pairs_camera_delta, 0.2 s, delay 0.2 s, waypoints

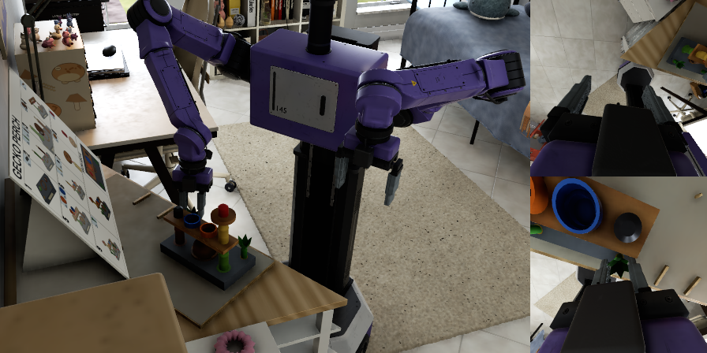R -190 93 1474, -6 91 41, -99 -11 10, 34. L 197 24 1119, -2 81 58, -86 -31 41, 94. Base. Camera 1006, 3 -83 -56

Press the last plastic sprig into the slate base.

R: position x=+0 y=-2 z=-1 rotation rx=+0.5 ry=+0.0 rz=+0.0 grip=+12 | L: position x=-1 y=+0 z=+0 rotation rx=+0.3 ry=+0.0 rz=-0.1 | base forward=+0 left=+0 turn_left=+0.0
